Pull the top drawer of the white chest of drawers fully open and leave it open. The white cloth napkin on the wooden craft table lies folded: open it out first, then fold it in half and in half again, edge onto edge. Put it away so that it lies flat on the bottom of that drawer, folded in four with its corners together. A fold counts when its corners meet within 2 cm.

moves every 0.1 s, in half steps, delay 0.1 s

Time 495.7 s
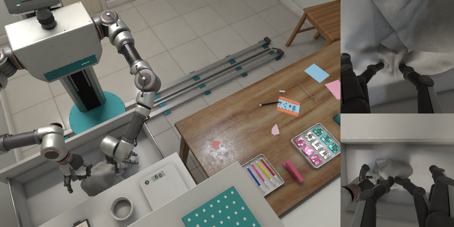C560 R411762320525595479419508442000t500485644i523577645m500502646r477587641e311711336 L435811351496600499402496483031t500512645i523401632m500464647r477401632e479720415

Lm500514501
Lm500514500
Lm500513499
L498510500m500501500
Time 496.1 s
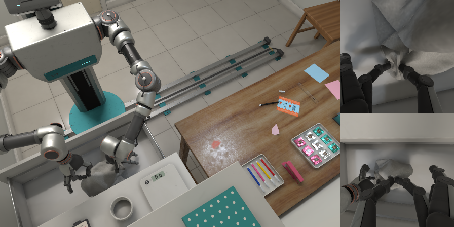C560 R411762320525595479419508442000t500485644i523577645m500502646r477587641e311711336 L435811351495600499402495483015t500512645i523401632m500480646r477401632e480720415

Lm500495501
Lm500492501
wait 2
Lm500494502
hold
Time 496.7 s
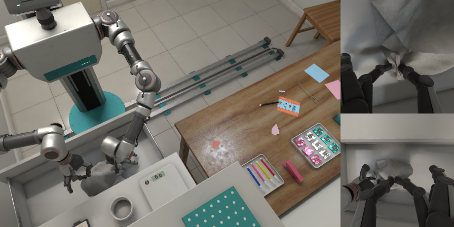C560 R411762320525595479419508442000t500485644i523577645m500502646r477587641e311711336 L434811351494600499402494483013t500512644i523401632m500481645r477401632e480721415

hold
L501508502499500512500
L504510501497500522500
L504510501498500516500
hold
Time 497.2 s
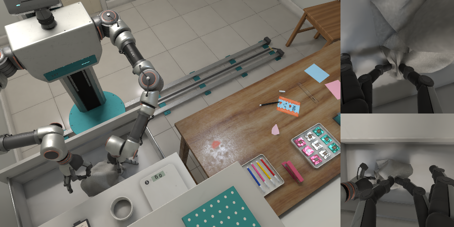C560 R411762320525595479419508442000t500485644i523577645m500502646r477587641e311711336 L435811351485599497403485483014t500512645i523401632m500481644r477401632e483723418

hold
L498510501500500502500
Lt500497500m500501503
Lt500495499m500513499
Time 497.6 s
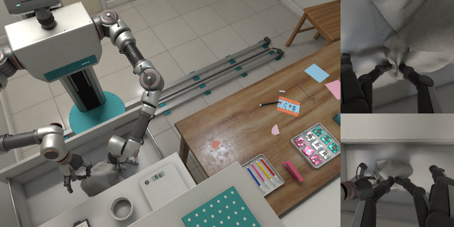C560 R411762320525595479419508442000t500485644i523577645m500502646r477587641e311711336 L435811351484599497403484483014t500512645i523401632m500481644r477401632e484724418

Lm500513499
Lm500513497
Li500501500m500509498r500502502
Li500499498r500506506
